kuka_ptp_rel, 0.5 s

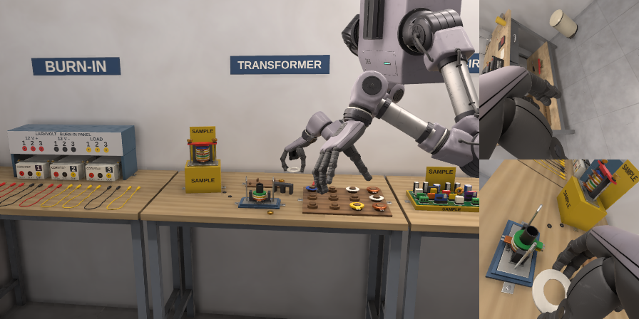R joints -49 26 117 -20 -49 73, 209 -422 146, -1 0 -100, 77 -64 -1, 54, tips 15 11 125, 23 80 126, 5 79 125, -12 41 61, -27 39 55. L joints -10 35 139 14 -100 15, 361 395 351, -16 28 -95, -99 -2 16, 96, tips 15 12 123, 26 -105 124, 5 -106 125, -16 -106 122, -40 -102 103. Torso joints 718. Base. Camera 806 1359 686, -20 -95 -26, -98 21 -2

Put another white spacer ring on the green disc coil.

R: PTP_REL {A1 3.75, A2 18.46, A3 -4.26, A4 37.01, A5 20.33, A6 -46.40}
R: GRIP(38.8)
L: PTP_REL {A1 -0.06, A2 -0.01, A3 0.03, A4 -0.02, A5 0.01, A6 0.01}
